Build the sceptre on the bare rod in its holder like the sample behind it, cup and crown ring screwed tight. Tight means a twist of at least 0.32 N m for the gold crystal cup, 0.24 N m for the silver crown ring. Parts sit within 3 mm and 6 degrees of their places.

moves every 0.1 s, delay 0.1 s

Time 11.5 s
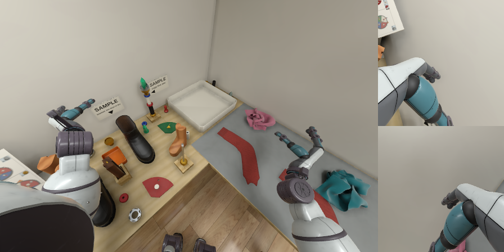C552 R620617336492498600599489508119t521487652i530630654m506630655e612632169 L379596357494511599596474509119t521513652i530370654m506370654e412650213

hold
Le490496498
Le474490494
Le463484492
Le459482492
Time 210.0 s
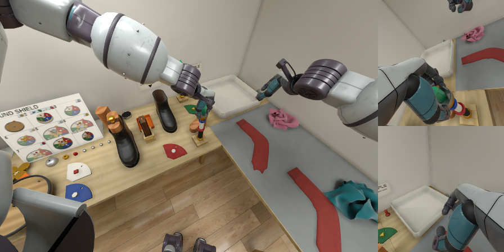C552 R584594375463587532561497579019t524531633i525585635m509555593e665555249 L520615366498600500433499426045t522478653i534412655m509414654e405502339

L500500501499524499500
L500501500498514499500
L500500500499511500500
L500500500499511500500
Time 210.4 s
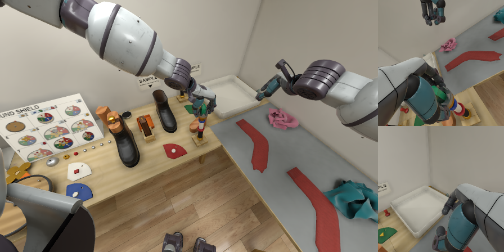C552 R584595376463587532561497579019t524531633i525585635m509555593e664555250 L520615367499600500412500452045t522478653i534412655m509414654e406493336

L499500500499511501500e525472496
L499500501500510501500e522479497
L500500501500510501500e509494500
L500500500500510500500e498506502
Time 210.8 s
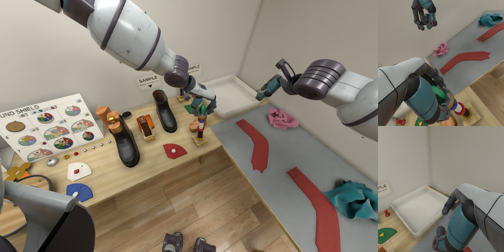C552 R584595376463587532561497579019t524531633i525585635m509555593e664555250 L520615367499600501406500466045t522478653i534412655m509414654e414485335

L500500500500510500500e481525505
L500501500500512501500
L500502499499518501500
L499501499499523501500
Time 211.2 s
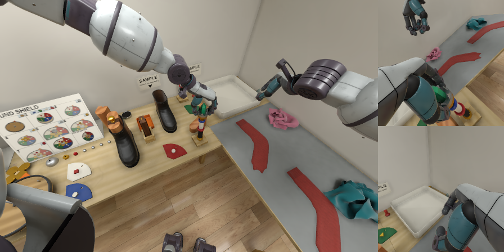C552 R584594376463587532561497579019t524531633i525585635m509555593e664555249 L520615367499600501402499482045t522478653i534412655m509414654e408493337

L498501500499525500500e478555506
L499501500500526500500
L500501499500531500500
L500502499500538501500e511538511
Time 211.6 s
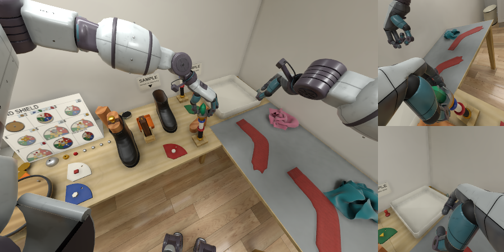C552 R584594376463587533561497579019t524531633i525585635m509555593e664555249 L520615366500600501402500518045t522478653i534412655m509414654e397515339

L500502500499537501500
L501501500499522501500t499479496i498512497m500508498e514519508
hold
hold
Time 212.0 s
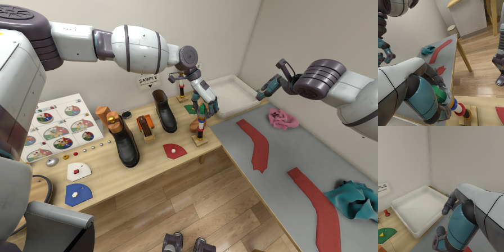C552 R584595376463587532561497579019t524531633i525585635m509555593e664555249 L520615366501600500416500555045t524478653i534412655m509415654e401528342

L499501499501501501500
L499501500
hold
Lt496479496
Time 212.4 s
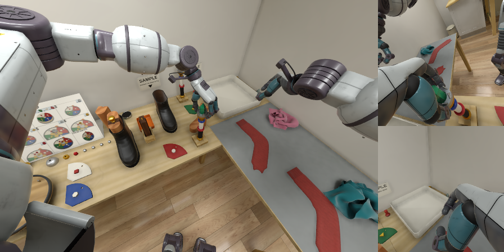C552 R584594376463587533561497579019t524531633i525585635m509555593e664555250 L520615366500600501416500555045t524478653i533412655m509415654e402528343

Lt497476496i499514497m500508498
L499501500500506501500t497474495i499515497m500510497
L499501500500511501500t497473494i499515496
L500502500500510501500
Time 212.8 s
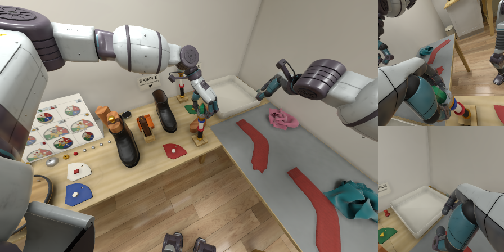C552 R584594376463587533561497579019t524531633i525585635m509555593e664555250 L520615366500600501419499559044t523478653i534412655m509415654e402529343

hold
L500501500
L499501500500501500500
hold
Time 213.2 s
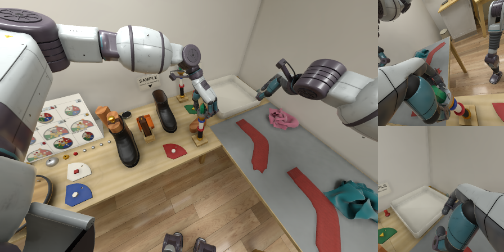C552 R584594376463587533561497579019t524531633i525585635m509555593e664555249 L520615366500600501423499563044t522478653i534413654m509415654e404530344

hold
hold
L500501500500506501500
L500501500500511501500
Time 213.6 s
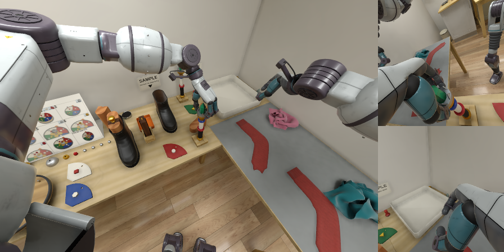C552 R584594376463587533561497579019t524531633i525585635m509555593e664555249 L520615366500600501423500564044t522478653i534413654m509415654e404530344

L500501500500510500500
hold
hold
hold
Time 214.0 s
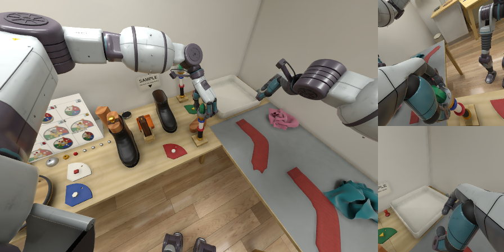C552 R584594376463587533561497579019t524531633i525585635m509555593e664555249 L520615366500600501429500571044t522478653i534412654m509415654e406532345

Lt499486498i499508499m500505499
L500501500t500500499i500501500m500501500
Lt500501500i500499500m500499500
hold
